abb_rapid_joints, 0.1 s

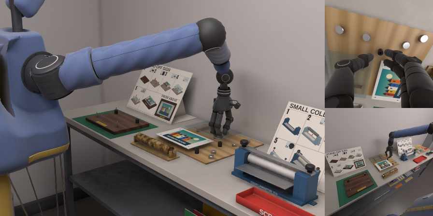R joints 115 44 -129 93 -68 17 -49, 823 -396 76, 0 0 -100, -100 -9 0, 27, tips 0 -26 177, 15 24 178, -15 24 178. Torso joints 693. Camera -678 -1639 766, 64 71 -29, 74 -67 1
MoveAbsJ [115.3,43.7,-129.1,92.8,-68.0,16.8,-48.7], vmax, fine, tool0;
g_MoveTo 27.3;
Set_thumb [0.0,-25.7,176.7];
Set_index [15.2,24.0,178.3];
Set_middle [-15.2,24.2,178.1];
Set_torso [692.5];

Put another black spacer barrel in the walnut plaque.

MoveAbsJ [114.4,43.7,-129.1,92.8,-67.5,16.2,-48.6], vmax, fine, tool0;
g_MoveTo 27.6;
Set_thumb [0.0,-26.0,176.9];
Set_index [15.2,23.3,178.2];
Set_middle [-15.2,24.7,178.1];
